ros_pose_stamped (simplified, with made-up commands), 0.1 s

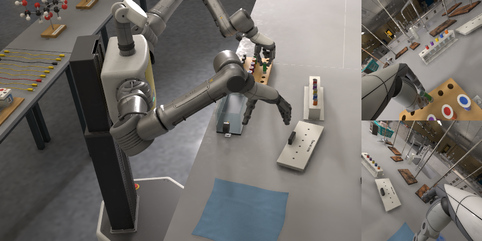R 521 -499 303, 0 0 -100, 100 0 0, 104, tips 9 -10 133, 25 112 135, 7 113 135, -11 113 131. L 631 183 79, 1 0 -100, -96 29 -1, 5, tips 16 -35 134, 17 -65 136, 7 -47 80, -11 -43 71. Base. Camera 331 -1611 1184, -5 79 -61, 100 -1 -9
right_pose: {position: {x: 0.5205, y: -0.4987, z: 0.3029}, orientation: {x: -0.707, y: -0.707, z: 0.001, w: 0.001}}
right_gripper: {position: 0.1037}
right_thumb: {thumb_x: 0.0088, thumb_y: -0.0100, thumb_z: 0.1331}
right_index: {index_x: 0.0249, index_y: 0.1123, index_z: 0.1349}
right_middle: {middle_x: 0.0065, middle_y: 0.1127, middle_z: 0.1353}
right_ring: {ring_x: -0.0114, ring_y: 0.1131, ring_z: 0.1313}
left_pose: {position: {x: 0.6313, y: 0.1825, z: 0.0794}, orientation: {x: -0.594, y: 0.804, z: -0.003, w: 0.002}}
left_gripper: {position: 0.0046}
left_thumb: {thumb_x: 0.0160, thumb_y: -0.0352, thumb_z: 0.1345}
left_index: {index_x: 0.0168, index_y: -0.0649, index_z: 0.1360}
left_middle: {middle_x: 0.0069, middle_y: -0.0471, middle_z: 0.0800}
left_ring: {ring_x: -0.0110, ring_y: -0.0433, ring_z: 0.0713}
base: {forward: 0.0000, left: 0.0000, turn_left: 0.000}

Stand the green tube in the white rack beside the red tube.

right_pose: {position: {x: 0.5208, y: -0.4985, z: 0.3029}, orientation: {x: -0.707, y: -0.707, z: 0.001, w: 0.001}}
left_pose: {position: {x: 0.6312, y: 0.1821, z: 0.0886}, orientation: {x: -0.594, y: 0.804, z: -0.003, w: 0.002}}
left_gripper: {position: 0.0000}
left_thumb: {thumb_x: 0.0160, thumb_y: -0.0432, thumb_z: 0.1315}
left_index: {index_x: 0.0178, index_y: -0.0569, index_z: 0.1330}
left_middle: {middle_x: 0.0069, middle_y: -0.0470, middle_z: 0.0780}
left_ring: {ring_x: -0.0110, ring_y: -0.0433, ring_z: 0.0693}
base: {forward: -0.0001, left: -0.0001, turn_left: 0.000}
